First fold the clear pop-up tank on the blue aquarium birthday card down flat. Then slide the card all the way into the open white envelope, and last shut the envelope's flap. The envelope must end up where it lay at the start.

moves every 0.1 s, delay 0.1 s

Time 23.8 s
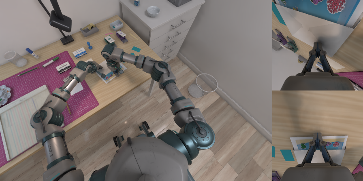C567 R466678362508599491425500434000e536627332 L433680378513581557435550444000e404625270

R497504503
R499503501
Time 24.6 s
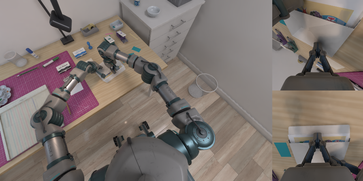C567 R460680370508599490425499434000e523625328 L433680378513581557435550444000e404625270

R500491500
R509494490
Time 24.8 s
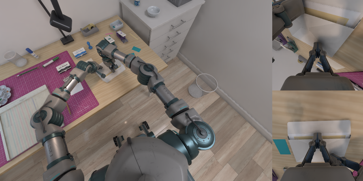C567 R459679371508599491425500434000e517623325 L433680378513581557435551444000e404625270

R515500483
R512505487
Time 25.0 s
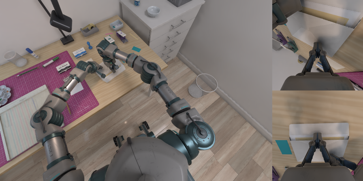C567 R461678369508599492425501434000e522623328 L433680378513581557435551444000e404625270

R505506494
R500504499
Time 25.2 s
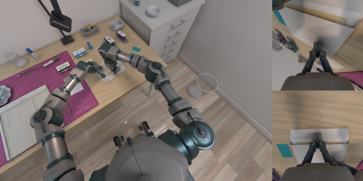C567 R462679366508599492425500434000e528625330 L433680377513581557435550444000e404625270

R498501502
R496499504
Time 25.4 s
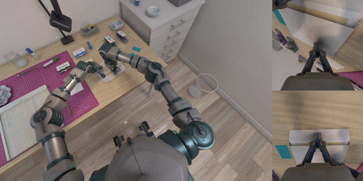C567 R462680367508599492425500434000e528626330 L433680377513581557435550444000e404625270

R494499505
R494499506
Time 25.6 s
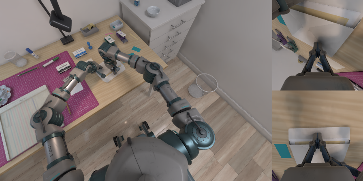C567 R461680368508599491425500434000e525625329 L433680378513581557435550444000e404625270

R495499505
R496499504
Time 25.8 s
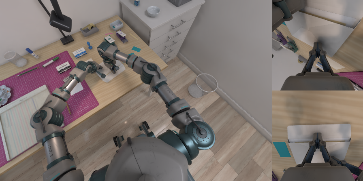C567 R460680370508599491425500434000e522624327 L433680378513581557435550444000e404625270

R498499503
hold
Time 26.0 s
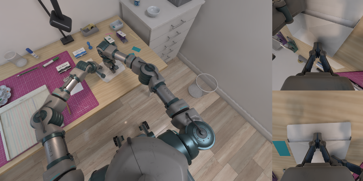C567 R459680370508599491425500434000e519624326 L433680378513581557435550444000e404625270

R500499500
hold
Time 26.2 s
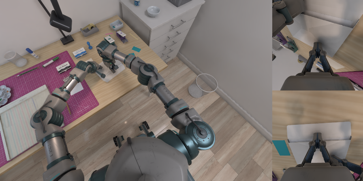C567 R459680371508599491425500434000e517623326 L433680378513581557435550444000e404625270

R500499499
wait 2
R502493498501499501500
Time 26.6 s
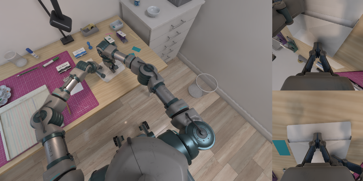C567 R459680371508599491425500434000e517623325 L433680378513581557435550444000e404625270

R505489495501497501500
R512492488501497501500
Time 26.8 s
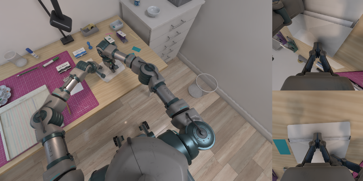C567 R459680371508599492425500434000e519623326 L433680378513581557435550444000e404625270

R519497480502499502500
R523500477502500503500
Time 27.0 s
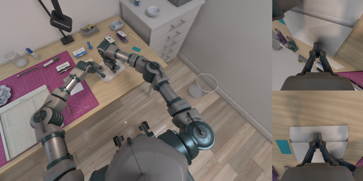C567 R462678368507600494427501432000e525624329 L433680378513581557435550444000e404625270

R520500480501500503500
R514502485
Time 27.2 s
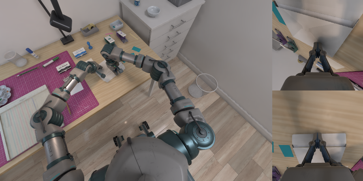C567 R466678363505600496427501432000e536626332 L433680378513581557435550444000e404625270

R507503492
R503503497500500500500
